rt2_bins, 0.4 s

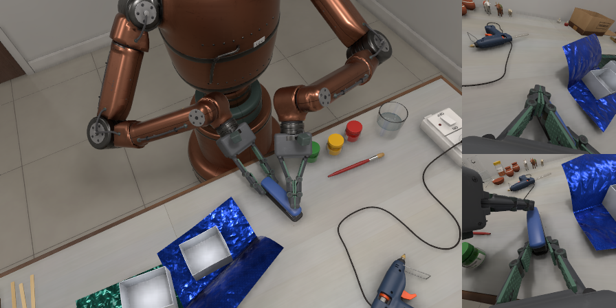R 589 -118 23, 77 20 -60, 26 -97 0, 37. L 694 -85 62, 71 -35 -61, -44 -90 0, 0. Camera 1037 -330 935, -54 15 -83, 42 90 -10

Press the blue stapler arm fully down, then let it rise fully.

0 128 128 128 128 128 128 201 128 128 127 128 128 128 255
